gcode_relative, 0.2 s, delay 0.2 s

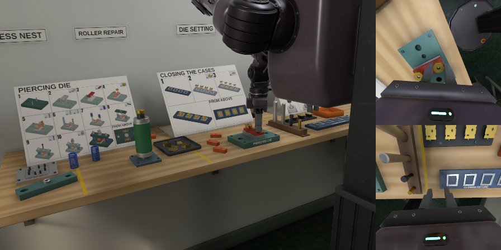R 405 -361 92, 0 0 -100, 7 -100 0, 30. L 399 -69 63, 0 1 -100, -84 54 0, 26. Base. Camera -466 633 399, 87 -41 -28, -44 -90 -5

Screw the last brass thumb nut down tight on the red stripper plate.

T2 G91 G1 X-0.5 Y0.1 Z0.0 A0.1 B-0.2 C-9.6 S0.0
